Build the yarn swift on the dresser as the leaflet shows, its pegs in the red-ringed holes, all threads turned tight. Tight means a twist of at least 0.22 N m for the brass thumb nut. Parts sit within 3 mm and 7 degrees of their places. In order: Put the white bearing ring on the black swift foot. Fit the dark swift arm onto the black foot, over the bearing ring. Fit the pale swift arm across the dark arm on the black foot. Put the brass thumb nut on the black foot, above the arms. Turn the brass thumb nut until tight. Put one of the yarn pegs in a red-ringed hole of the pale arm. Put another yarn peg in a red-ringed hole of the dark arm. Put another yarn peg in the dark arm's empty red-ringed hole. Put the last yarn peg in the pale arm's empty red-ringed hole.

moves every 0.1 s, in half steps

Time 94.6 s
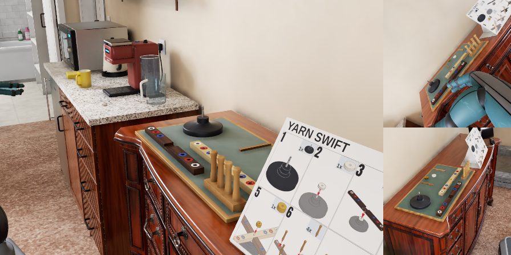C519 R372568540527510596591530471081t513490603i518589604m503590605e387556445

R503498499
R503494499
R503480499e500482500
R503462499e500464500
R504444500e500448500
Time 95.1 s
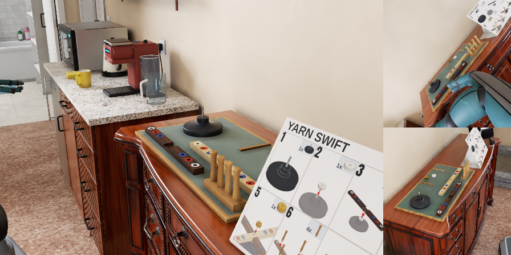C519 R372566540527510596591529471081t513490603i518589604m503590605e387554445

R504436500e500444500
R504438500e500444500
R503442499e500446500
R503448499e500448500
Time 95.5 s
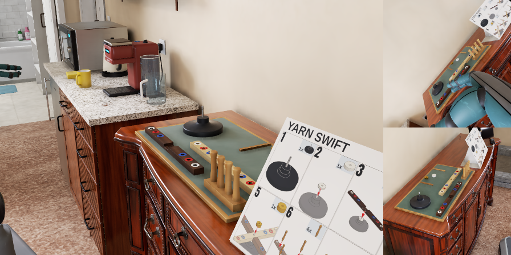C519 R372555540527510596591529471081t513490603i518589604m503590605e387545445

R502460501e500448500
hold
hold
hold
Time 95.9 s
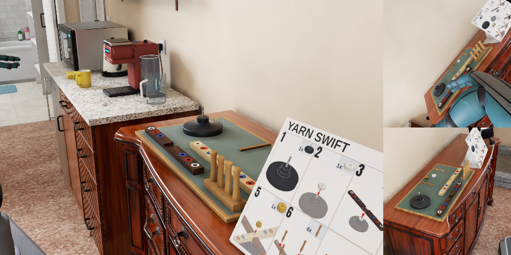C519 R372550540527510596591529471081t513490603i518589604m503590605e387538445

hold
hold
hold
B503501498
B512504492
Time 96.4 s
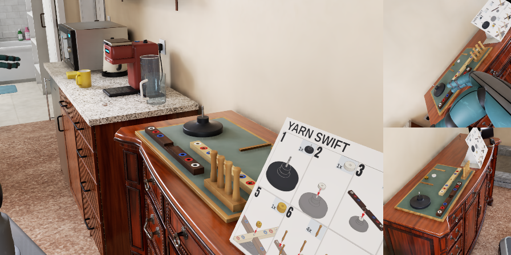C519 R372550540527510596591529471081t513490603i518589604m503590605e387538445

B524508485
R508500506 B537511477
B547514470
B556516464
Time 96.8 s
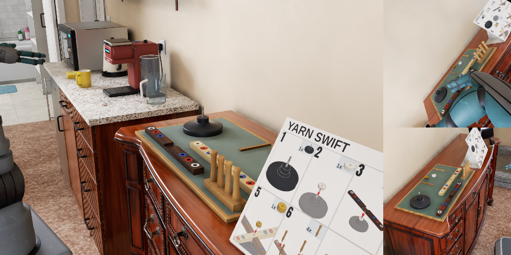C519 R388550554534510594589529465081t513490603i518589604m503590605e395538456

B562518460
B567519458
B568519457
B566519457
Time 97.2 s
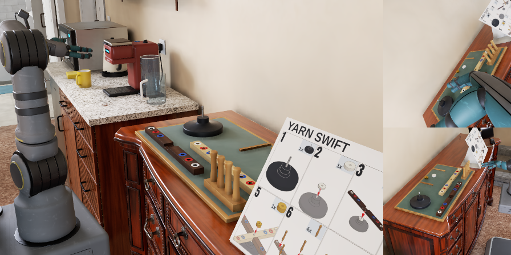C519 R418550575545510589584529454081t513490603i518589604m503590605e412538476

B562517460
B556516464
B547514470
B537511476
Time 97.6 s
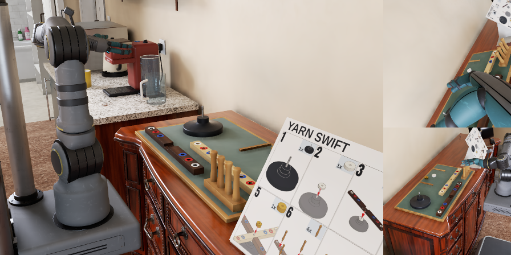C519 R444550589553510584579530447081t513490603i518589604m503590605e430538492

B525507484
B512504492
hold
hold
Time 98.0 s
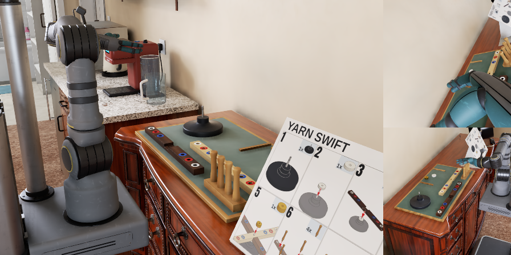C519 R450550592555510583578530445081t513490603i518589604m503590605e435538496

hold
hold
E501500
E514506
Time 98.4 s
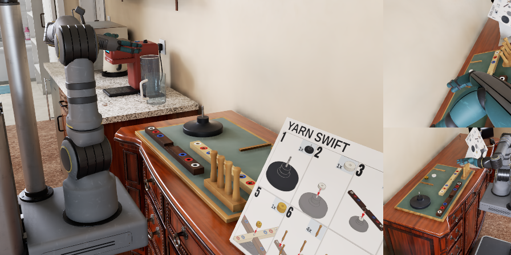C519 R449550592555510583578529445081t513490603i518589604m503590605e435538496

E542519
E574534
E598545
E603547
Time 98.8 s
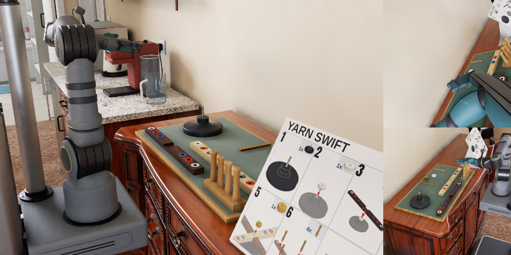C519 R449550592555510583578529445081t513490603i518589604m503590605e435538496

E585538
hold
hold
hold
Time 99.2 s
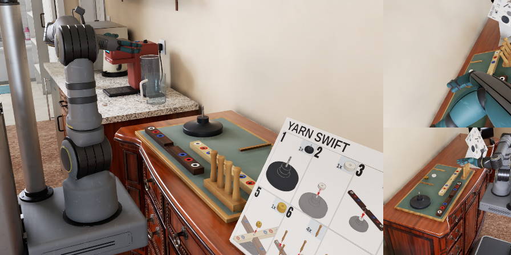C519 R449550592555510583578529445081t513490603i518589604m503590605e435538496

hold
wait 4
R508500503500498500500
R513500512500496500500
R525498526500492500500
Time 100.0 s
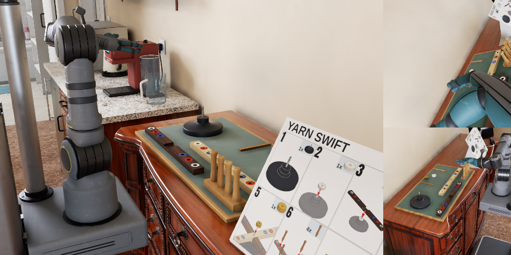C519 R449550592554510583578529445081t513490603i518589604m503590605e435538496

R536498539501488498500
R550496550500484497500
R563496559499480494500
R575496567498476493500
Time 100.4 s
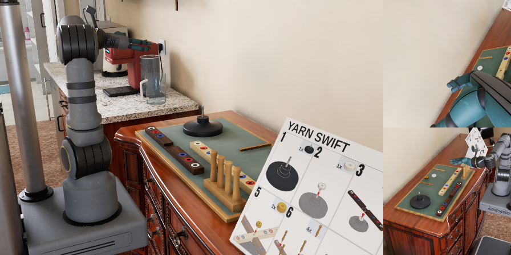C519 R456550600547509588583528452081t513490603i518589604m503590605e435538497

R587496571497472490500
R597494571497468488500
R607492567495466484500
R614492561490462480500
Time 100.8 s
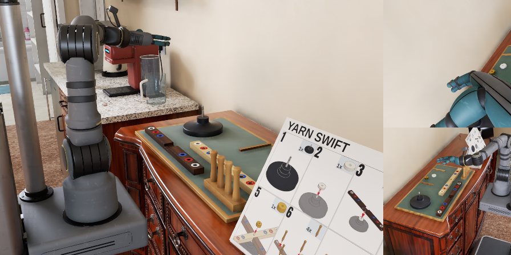C519 R471549613532508594592521467081t513490603i518589604m503590605e435538500

R618496552485458477500
R621498542480456473500
R620506529477452468500
R617514517468450462500
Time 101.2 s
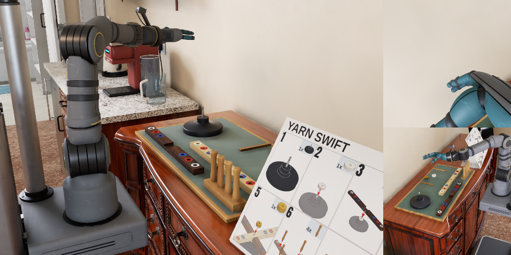C519 R490549622510515598599505489081t513490603i518589604m503590605e437539503

R614532504457446454500e528508536
R613554491443444446500e541512542
R621582477430442436500e556518552
R630612459419442431500e570526557
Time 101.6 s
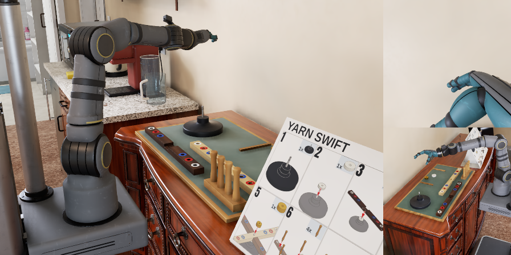C519 R508557622489544589595477523081t513490603i518589604m503590605e442541510

R633632441417442431500e584534552
R637642419419444435500e595542540
R638644398424446444500e603548526
R632640378430448453500e603552512
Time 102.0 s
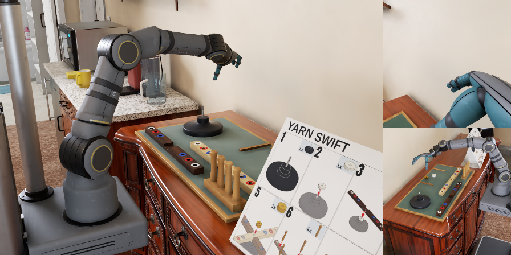C519 R530582609490584554567466566081t513490603i518589604m503590605e457547518

R624632363437450464500e601554495
R612620351444452471500e595552483
R597608345454456478500e586550471
R580592350462460484500e575546466
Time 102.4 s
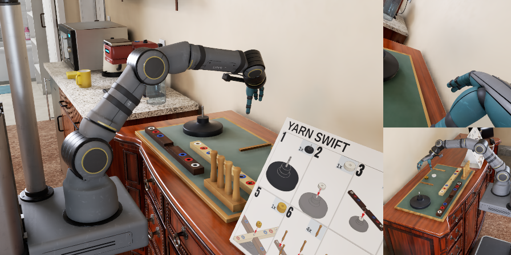C519 R550604584497598520539483590081t513490603i518589604m503590605e474556516

R563578360470466490500e563544462
R550562378475472494500e552538464
R537548396482478497500
R527534420487484498500
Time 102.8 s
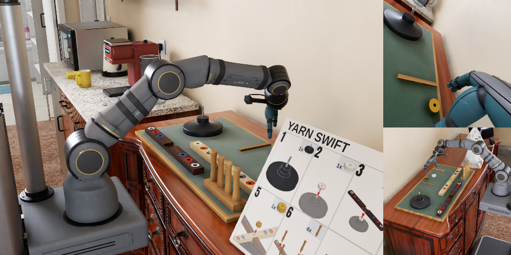C519 R560616562500600504522496598081t513490603i518589604m503590605e483563510

R516522447491488498500
R509512472
hold
hold
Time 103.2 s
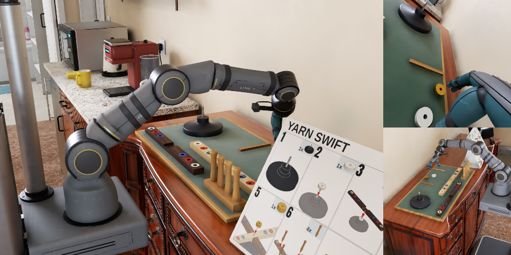C519 R562619555500600500516500599081t513490603i518589604m503590605e485565508

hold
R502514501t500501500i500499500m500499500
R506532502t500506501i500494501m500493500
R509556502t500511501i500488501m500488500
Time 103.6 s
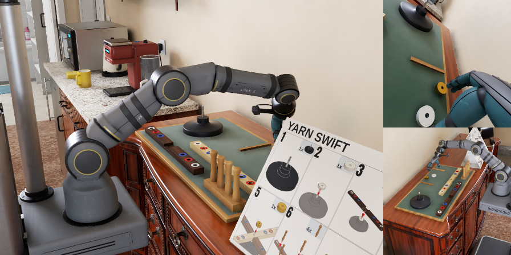C519 R562622555500600500516500599080t513493604i518585605m503586605e486565508

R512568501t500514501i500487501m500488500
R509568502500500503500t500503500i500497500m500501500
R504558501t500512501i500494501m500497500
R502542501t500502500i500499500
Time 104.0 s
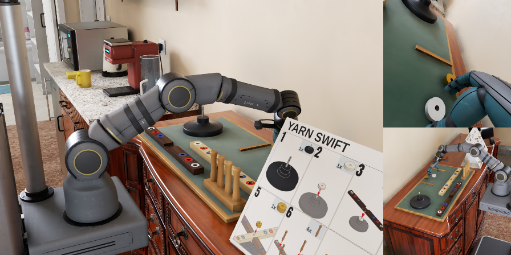C519 R564632555499600500516500599065t513502605i518577606m503581605e489570508

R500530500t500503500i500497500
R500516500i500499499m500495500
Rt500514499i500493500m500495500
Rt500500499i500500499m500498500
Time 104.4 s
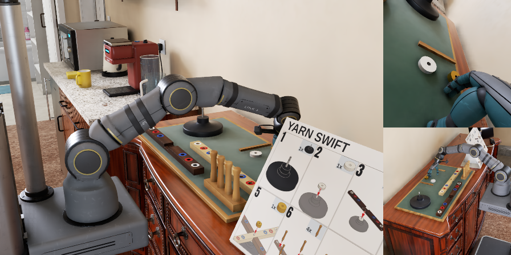C519 R564636555499600500516500599050t513510605i518571606m503574605e490571508

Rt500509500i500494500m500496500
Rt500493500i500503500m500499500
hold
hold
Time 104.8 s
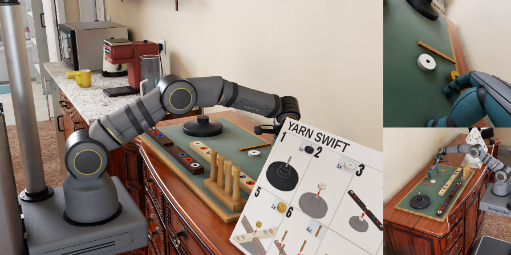C519 R564636555499600500516500599054t513507605i518573606m503574605e490571508

R500500497
hold
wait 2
R501482498
R500462500500502500500
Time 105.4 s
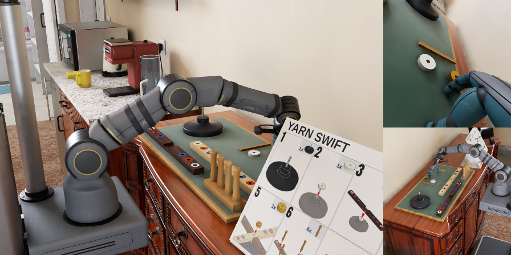C519 R564635555499600500516500599056t513505605i518573606m503574605e490571508

R494438505500504500500
R481428516500510500500
R458438541500522500500
R435456561498534499500
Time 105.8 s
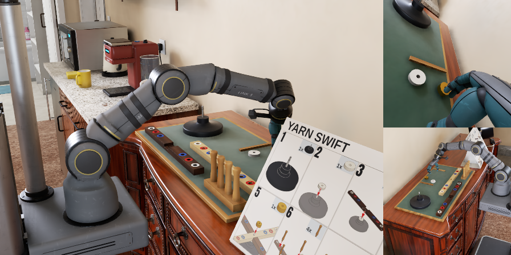C519 R561625558499600500522500598056t513505605i518573606m503574605e485565509

R425476571498540499500
R429490567500538500500
R449504549501526498500
R467516531
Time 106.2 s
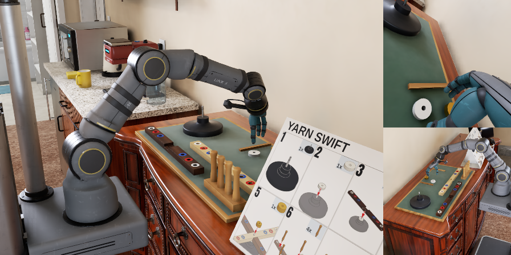C519 R549623570500600500543500590056t513505605i518573606m503574605e473554512

R485516514
hold
R499502502
hold
hold
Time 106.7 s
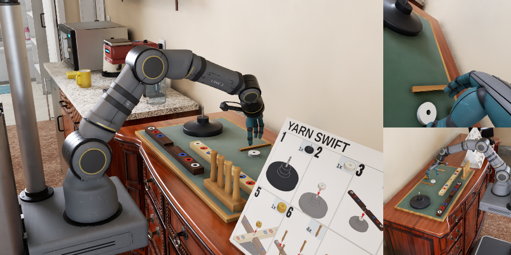C519 R547625571501600500544500590056t513505605i518573606m503574605e472553513

R501516498
R500534500500498503500
R500550500
R500554500
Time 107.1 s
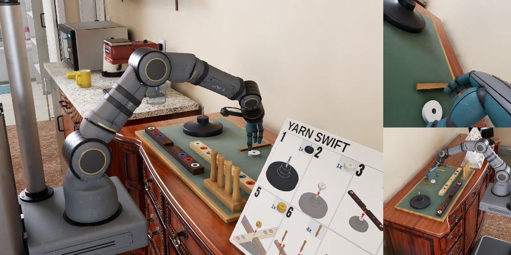C519 R547630571499600500543500590056t513505605i518573606m503574605e473555513

R501546498
R501534498
R501518498
R501508498
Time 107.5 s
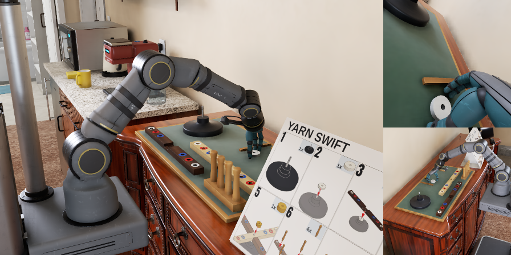C519 R547636571499600500543500590056t513505605i518573606m503574605e476557513

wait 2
Rt500505500i500496500m500495500
hold
Rt500505500i500496500
Rt500504500i500495500m500495500
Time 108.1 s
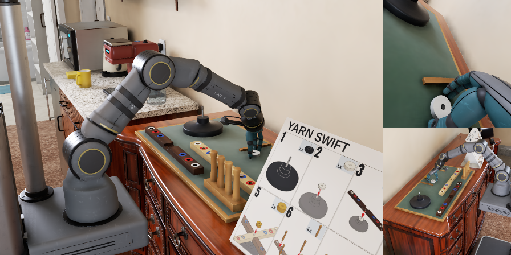C519 R547636571499600500543500590048t513510605i518570606m503570605e476557513

Rt500504500m500495500
Rt500504500i500495500m500495500
Rt500504500i500495500m500495500
Rt500504500i500495500m500495500
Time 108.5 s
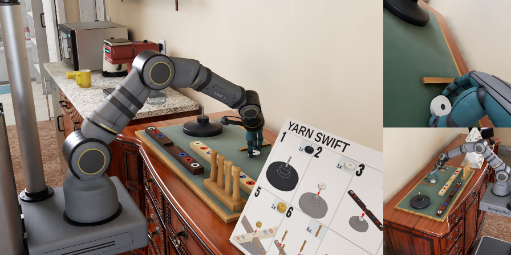C519 R547636571499600500543500590039t513514605i518564606m504566605e476557513

Rt500504500i500494500m500495500
Rt500504500i500494500m500495500
Rt500504500i500494500m500495500
Rt500501500i500493500m500495500
Ri500496499m500499500
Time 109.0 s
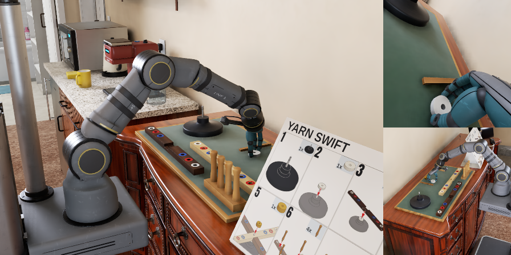C519 R547636571499600500543500590032t513517605i518561606m503561606e476557513

Rt500507499i500493498m500499499
Rt501513497i500491497m500498498
Rt501516497i500491498m500496499
R500490500
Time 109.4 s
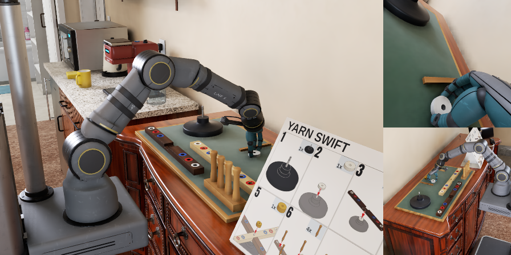C519 R547636571499600500543500590030t513517605i518559605m503560605e476557513

R500472500t500510498i499494499m500497500
R493448512500502500500
R480428530500506500500i499493498m500496499
R462424559500508500500t501510498
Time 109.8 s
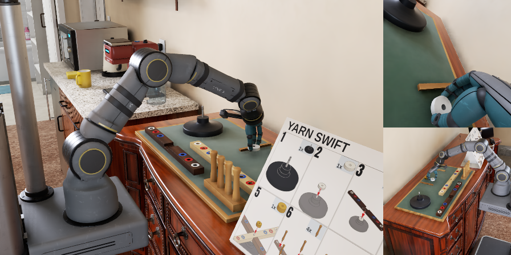C519 R546629573499600500544500590030t513518605i518559606m503561605e473555514

R447436582500508500500
R434450600500508500500
R431458608500508500500
R428458611500508500500
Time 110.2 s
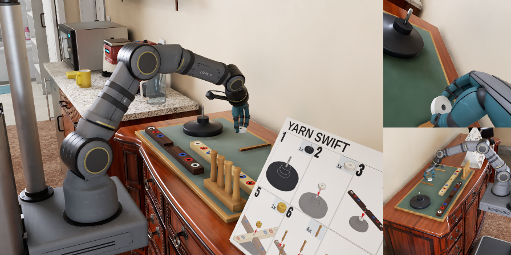C519 R536620588499600500548501588030t513518605i518559605m503560605e466552519

R429460609500508500500
R429460609500508500500
R429460609501508498500
R429460609501508498500
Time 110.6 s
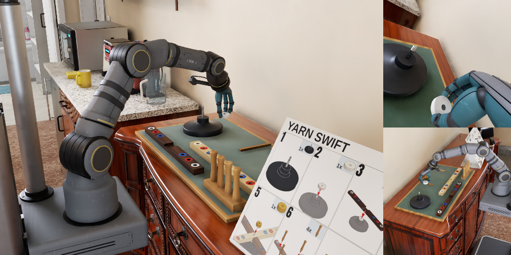C519 R524613607499600500552501585030t513518605i518559605m503560605e460553527

R429460607503510500500
R431466603502510501500
R436474597502508501500
R450492578500506500500
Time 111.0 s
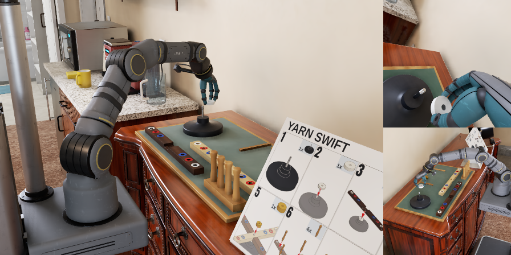C519 R512607625499600500557500582030t513518605i518559605m503560605e456559537

R469512549
R486520522
R495516506
hold
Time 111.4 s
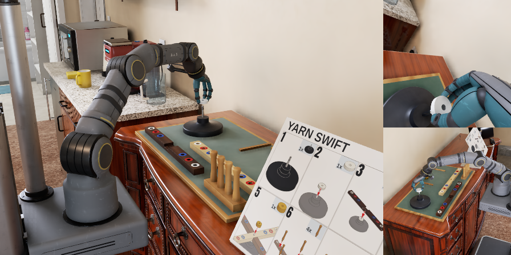C519 R508609632500600500558500581030t513518605i518559605m503560605e455564541

hold
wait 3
R502498497
R504498498
hold
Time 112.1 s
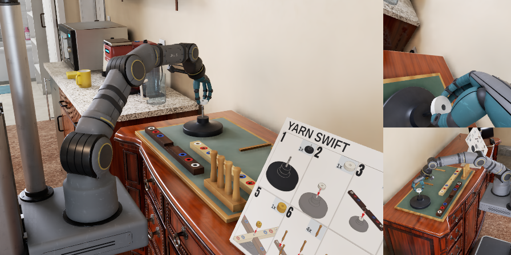C519 R508610632500600500558500581030t513518605i518559605m503560605e455563541

hold
R501498498
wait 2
R500502497497500498500
R498506499495500494500
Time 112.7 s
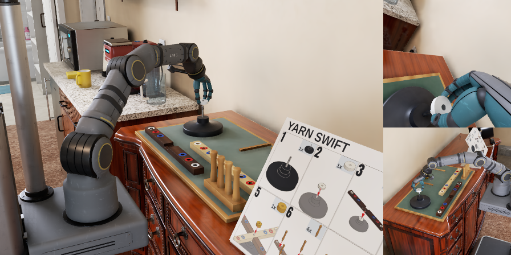C519 R508610632500600499558500581030t513518605i518559605m503560605e455564542

R497510500
R500512500
R501514498
R502516497
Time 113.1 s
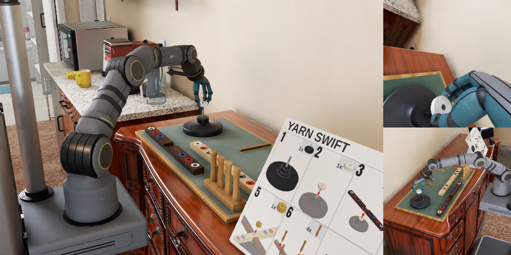C519 R508612632502600498558500581030t513518605i518559605m503560605e454564542

R501526498
R501536498
R501544498e493508510
R501544498
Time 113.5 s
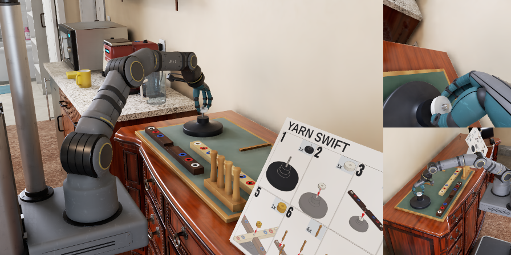C519 R508618632502600498558501581030t513518605i518559605m503560605e454565543

R501538498
R500528497
R501516498
hold
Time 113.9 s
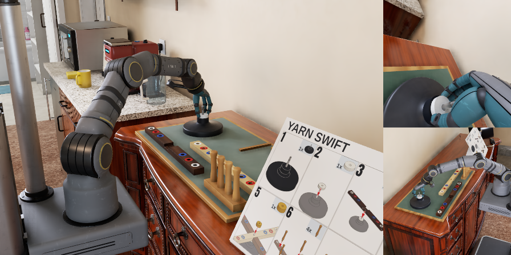C519 R508623632502600498558500581030t513518605i518559605m503560605e453566544

hold
hold
Rt501508499i500495500m500497499
Rt500503500i500498500m500499500
Rt500499500i500501500m500501500
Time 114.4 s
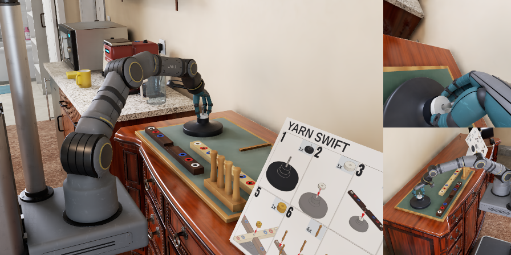C519 R508623632502600498558500581031t513517605i518560606m503560605e453566544

Rt500499500m500502500
Rt500498500i500502500m500502500
Rt500498500i500502500m500503500
Rt500495500i500506500m500506500
Rt500493500i500509500m500508500
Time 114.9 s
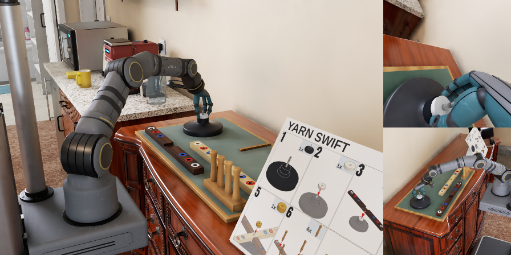C519 R508623632502600498558500581037t513514605i518563606m503564605e453566544

hold
hold
hold
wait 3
R501496498
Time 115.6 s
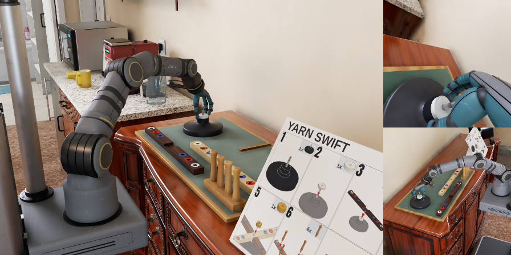C519 R508623632502600498558500581049t513508605i518570606m503570605e453566544

R501480498
R500460497
R500432497500504497500
R497414490498508496500
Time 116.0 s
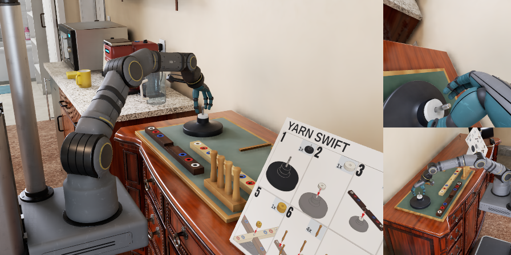C519 R508616632503600498559500581049t513508605i518570606m503570605e453565543

R485414467496514492500
R472430437494518488500
R458454409490524483500
R451474392487528481500
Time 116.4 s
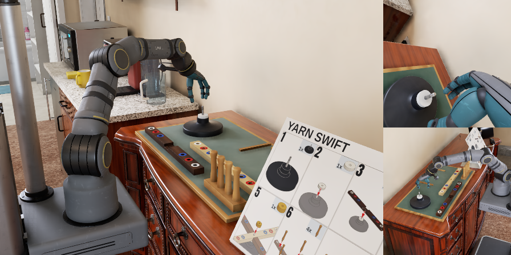C519 R503605622510599493567498574049t513508605i518570606m503570605e445556537

R447490384487530481500
R445496380487530481500
R444500377487530481500
R444502377487530481500
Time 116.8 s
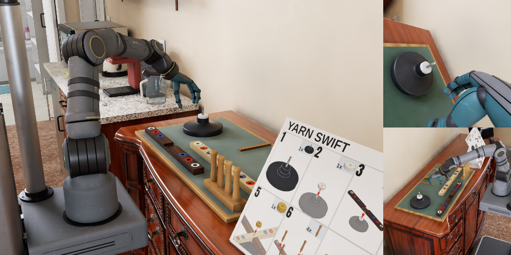C519 R495604604518597485578495563049t513508605i518570606m503570605e432546524

R448510385485532479500
R453518396485532479500
R461536412487526483500
R469554425491516488500
